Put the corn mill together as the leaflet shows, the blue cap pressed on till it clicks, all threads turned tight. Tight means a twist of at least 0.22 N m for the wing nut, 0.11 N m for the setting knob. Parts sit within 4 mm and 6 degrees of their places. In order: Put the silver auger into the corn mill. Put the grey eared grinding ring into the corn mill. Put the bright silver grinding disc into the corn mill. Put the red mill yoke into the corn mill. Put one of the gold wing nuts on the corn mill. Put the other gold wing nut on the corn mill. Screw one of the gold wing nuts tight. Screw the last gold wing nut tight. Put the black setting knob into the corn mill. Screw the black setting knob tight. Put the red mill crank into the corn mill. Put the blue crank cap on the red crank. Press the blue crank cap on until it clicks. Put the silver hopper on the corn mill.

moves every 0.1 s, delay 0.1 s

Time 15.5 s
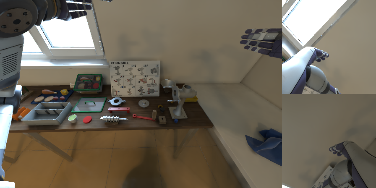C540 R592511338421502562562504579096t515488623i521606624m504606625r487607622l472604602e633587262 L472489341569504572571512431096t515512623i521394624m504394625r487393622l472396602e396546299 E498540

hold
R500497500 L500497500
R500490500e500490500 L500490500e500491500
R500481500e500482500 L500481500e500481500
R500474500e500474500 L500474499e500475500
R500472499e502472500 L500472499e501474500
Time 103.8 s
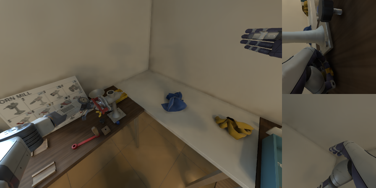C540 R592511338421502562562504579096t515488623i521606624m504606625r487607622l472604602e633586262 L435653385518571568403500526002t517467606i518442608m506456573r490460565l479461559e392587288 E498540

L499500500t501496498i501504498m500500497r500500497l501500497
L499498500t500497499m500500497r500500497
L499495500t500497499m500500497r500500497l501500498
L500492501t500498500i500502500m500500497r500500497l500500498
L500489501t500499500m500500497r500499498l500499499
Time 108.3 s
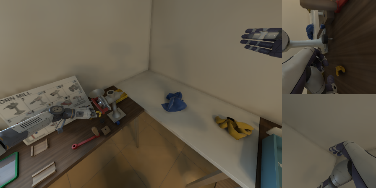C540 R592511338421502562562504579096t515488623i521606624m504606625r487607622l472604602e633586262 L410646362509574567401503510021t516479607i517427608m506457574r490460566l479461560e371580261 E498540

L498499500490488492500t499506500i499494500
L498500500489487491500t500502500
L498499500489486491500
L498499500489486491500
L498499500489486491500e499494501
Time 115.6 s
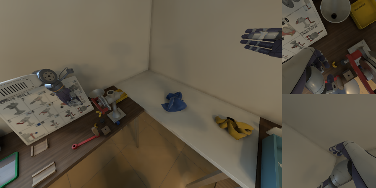C540 R592511338421502562562504579096t515488623i521606624m504606625r487607622l472604602e633586262 L413606348567566466544428446007t517470607i518440608m507456574r490460566l479461560e372547271 E498540

Lt501497500i501505500
Lt500496500i501505500
L500500500500500500500t500496500i501505500
L500500500t500496499i500504499
Lt500496499
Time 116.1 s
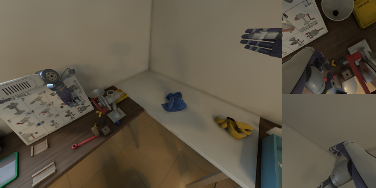C540 R592511338421502562562504579096t515488623i521606624m504606625r487607622l472604602e633586262 L414606348567565465544427448000t518465607i519448608m507456574r490460566l479461560e372547271 E498540

L501503499502501501500t500505500i498488500
L503509497506504502500t500507501
L505517495510507503500t500506500
L506524494513509504500
L507527493515510505500
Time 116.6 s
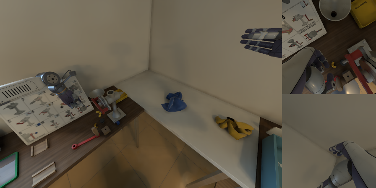C540 R592511338421502562562504579096t515488623i521606624m504606625r487607622l472604602e633586262 L415611347563570467543433439008t518469606i518437608m507456574r490460566l479461560e370549267 E498540

L507528493516511506500
L508528492516511506500
L508528492516511506500
L508528492517511506500
L507528492516511505500
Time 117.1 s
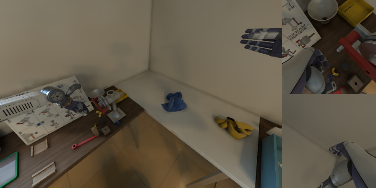C540 R592511338421502562562504579096t515488623i521606624m504606625r487607622l472604602e633586262 L418625344550584478534457416008t518470606i518436608m507456574r490460566l479461560e367554260 E498540

L507529492516511505500
L507529492516510506500e497506492
L508528492516510506500
L508528492516511505500
L507526493515510505500
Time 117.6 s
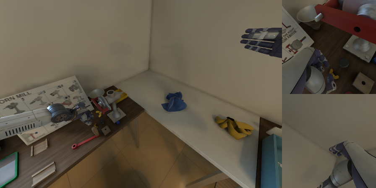C540 R592510338421502562562504579096t515488623i521606624m504606625r487607622l472604602e633586262 L421639340539592494520485403008t518470606i518436608m507456574r490460566l479461560e366558256 E498540

L505521494512508504500
L504513496508505503500
hold
hold
hold
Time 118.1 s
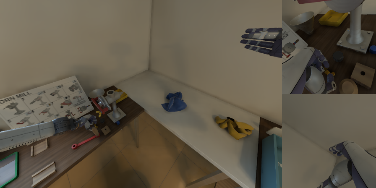C540 R592510338421502562562504579096t515488623i521606624m504606625r487607622l472604602e633586262 L423647339534594504511500401008t518470606i518436608m507456574r490460566l479461560e365561255 E498540

hold
L501508500500501499500
L502516500
L503521500
L503517501
L502511500
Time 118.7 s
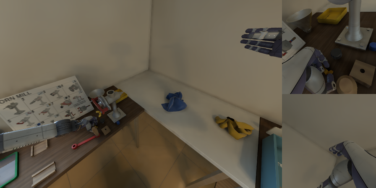C540 R592510338421502562562504579096t515488623i521606624m504606625r487607622l472604602e633586262 L424653339535594503510500400008t518470606i518436608m507456574r490460566l479461560e367564258 E498540

hold
hold
hold
Lm499500503
Lt500495500i501506499m499500502
Lm500500502
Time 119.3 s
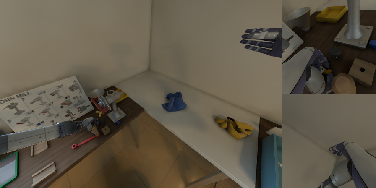C540 R592511338421502562562504579096t515488623i521606624m504606625r487607622l472604602e633586262 L425654339534594504510501400008t518470606i518436608m506457572r490460566l479461560e367565258 E498540

Li501505500
Li500505500
Lt500499500i500505500
Lt500498500i500501500
Lt500497500
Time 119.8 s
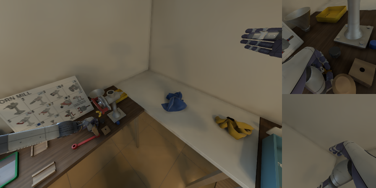C540 R592511338421502562562504579096t515488623i521606624m504606625r487607622l472604602e633586262 L425654339534594504510501400000t517465606i518443609m507457572r490460566l479461560e367565258 E498540

Lt500500499i500503498l500499499
Lt500498498i501505497m500499499r500500497l500500498
Lm500500497l501500497
L499501499i501505498m500500497r500500497l501500497
L499499499m500500497r500500497
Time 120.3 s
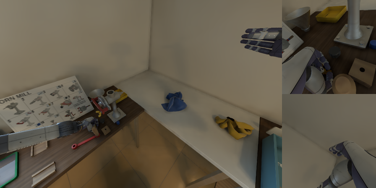C540 R592511338421502562562504579096t515488623i521606624m504606625r487607622l472604602e633586262 L425654339534594504510500400000t517465606i519444607m507457570r490460563l479461557e367565258 E498540

L499495499t501496498m500500497r500500497l500500498
L500492500t500497498i500502499m500500497r500500497l500500498
L500486500r499499498l500499499
L500481500500500501500m500499500
L495481499498502505500t501498499m500500501r500499500
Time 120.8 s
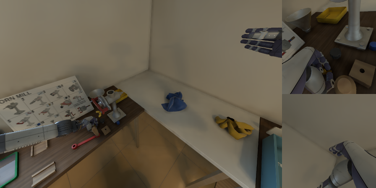C540 R592510338421502562562504579096t515488623i521606624m504606625r487607622l472604602e633586262 L424650339535594503510500400000t517465606i519444608m507456566r490460559l479460554e366563256 E498540

L489487496496505511500r500499501e499485501
L484495494493508515500
L481498494492510516500
L481500494491511515500
L480500494490512513500
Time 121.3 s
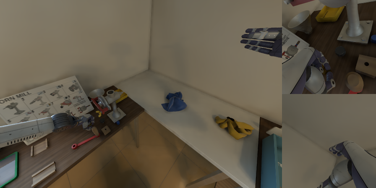C540 R592510338421502562562504579096t515488623i521606624m504606625r487607622l472604602e633586262 L417646336515599492499492400000t518465606i519444608m507456567r490459560l479460555e366556257 E498540

L480501493490513511500
L480501493489515510500
L480501493489516508500
L480500494489517506500e501500504
L479501494490517504500e500501502
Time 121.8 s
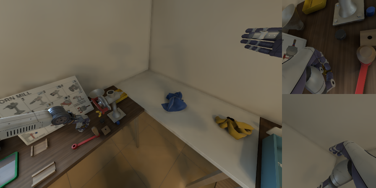C540 R592510338421502562562504579096t515488623i521606624m504606625r487607622l472604602e633586262 L406646332494596474479473406000t518465606i519444608m507456567r490459560l479460555e366554259 E498540

L480501493491518501500e501501501
L480501493492519499500e501501501
L480501493493519498500
L481504493494518497500
L484509495495516497500
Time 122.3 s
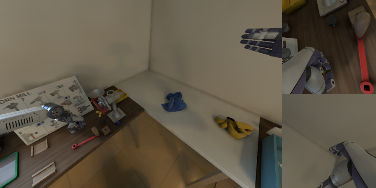C540 R592511338421502562562504579096t515488623i521606624m504606625r487607622l472604602e633586262 L396646328483592464452461422000t518465606i519444608m507456567r490459560l479460555e367555259 E498540

L489514496497511497500
L494516498
L498515499499502500500
L500510500
L501505500500500500500
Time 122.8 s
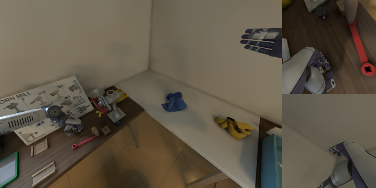C540 R592511338421502562562504579096t515488623i521606624m504606625r487607622l472604602e633586262 L392653327481591462441459430000t518466607i519445607m507456567r490459560l479460555e368558262 E498540

L500504499
hold
Lt499495497i500501501
Lr500500499
Lt500496498l500500499
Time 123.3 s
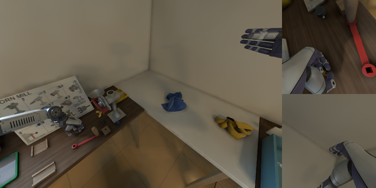C540 R592511338421502562562504579096t515488623i521606624m504606625r487607622l472604602e633586262 L392653327482591463441460430000t518467607i519446607m507456567r490459560l479460555e367558262 E498540

Lt500499499i500500499l500500499
Lt501501500i500499499r500500501l500500501
Lt500504501i499496500r500500501l500500501
Lt500506501i499494501
Lt499505499i498486502m500500502r500500502l500500502
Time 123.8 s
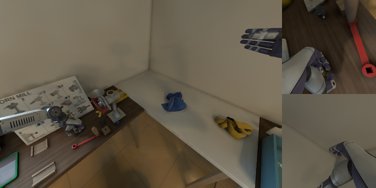C540 R592511338421502562562504579096t515488623i521606624m504606625r487607622l472604602e633586262 L392653327482591463441460430003t518469608i519447605m507456567r490459561l478460555e367558262 E498540

Lt500502499i498484503m500499504l501501503
Lt499500499i497483504r500500503
L500503500i498485504m500500502l501501502
L500497501t500499499i498486504m499500502r500500502l500500502
L500491501i498487504r500500502
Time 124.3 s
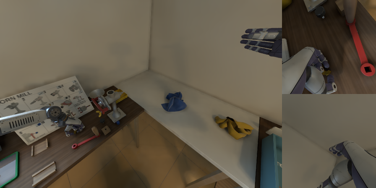C540 R592511338421502562562504579096t515488623i521606624m504606625r487607622l472604602e632586263 L392652327482591463441461430011t517472607i518436606m507456571r490459564l479461558e367558262 E498540

L500485501m500500503
L501483500i500503500r500501501
L500487499i501508499
Li501508498
Li501505499
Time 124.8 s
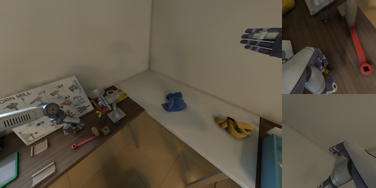C540 R592511338421502562562504579096t515488623i521606624m504606625r487607622l472604602e633586262 L392646327482591463441459430013t518472606i517431609m506456574r490460566l479461559e366556259 E498540

hold
hold
L501500501503497501500t497513502i498488500
L501499502506493502500
L501499502508490502500t498510500
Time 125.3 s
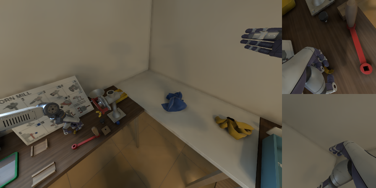C540 R592511338421502562562504579096t515488623i521606624m504606625r487607622l472604602e633586262 L392646327482592464443460428022t516479608i516427608m506456574r490460566l479461559e366556258 E498540

L500499503510487502500t500503499
L500499503511486503500
L501499503511486503500
L502499503511486503500
L501499503511486503500
